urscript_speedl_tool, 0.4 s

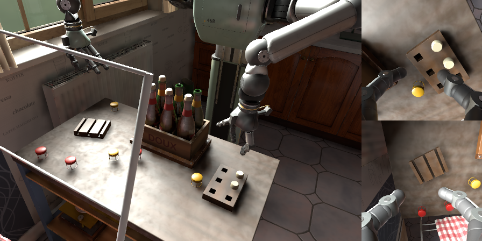R -363 433 957, 4 100 -2, 88 -5 -47, 45, tips 0 -32 145, 23 103 129, 0 31 146, -23 102 129. L 217 553 667, -1 100 5, 35 5 -94, 41, tips 0 31 145, 23 -103 129, 0 -28 146, -23 -103 129. Base. Camera 702, 3 57 82, 100 -5 0

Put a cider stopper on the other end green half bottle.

speedl(in_tool([0.000, 0.000, 0.000, 0.00, 0.00, 0.00]), a=5) # right
rq_move(162) # right
set_thumb([0.000, 0.000, 0.000]) # right
set_index([0.000, 0.000, 0.000]) # right
set_middle([0.000, 0.000, 0.000]) # right
set_ring([0.000, 0.000, 0.000]) # right
speedl(in_tool([0.025, 0.071, 0.158, -0.03, 0.01, 0.15]), a=5) # left
rq_move(172) # left
set_thumb([0.000, 0.000, 0.000]) # left
set_index([0.000, 0.000, 0.000]) # left
set_middle([0.000, 0.000, 0.000]) # left
set_ring([0.000, 0.000, 0.000]) # left
set_base([0.000, 0.000, 0.000])
